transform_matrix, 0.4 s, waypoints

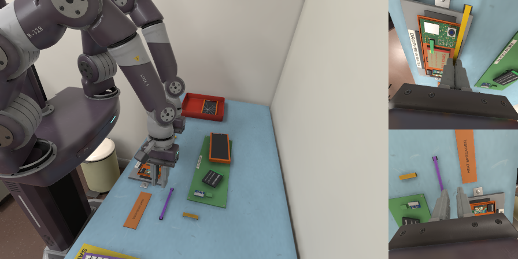R 369 -107 58, 1 -19 -98, -100 8 -2, 19. L 358 42 58, -3 -27 -96, 100 -8 -1, 6. Base. Camera 494 -506 540, -7 82 -57, 99 13 7
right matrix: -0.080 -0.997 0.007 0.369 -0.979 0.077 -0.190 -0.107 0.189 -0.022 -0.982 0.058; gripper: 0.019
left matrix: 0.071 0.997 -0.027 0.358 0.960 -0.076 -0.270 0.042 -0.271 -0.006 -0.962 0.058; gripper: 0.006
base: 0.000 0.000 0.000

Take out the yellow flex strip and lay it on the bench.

right matrix: -0.070 -0.997 0.010 0.339 -0.994 0.069 -0.086 -0.015 0.085 -0.016 -0.996 0.058
left matrix: 0.072 0.997 -0.023 0.405 0.963 -0.075 -0.259 0.126 -0.260 -0.003 -0.966 0.053; gripper: 0.000
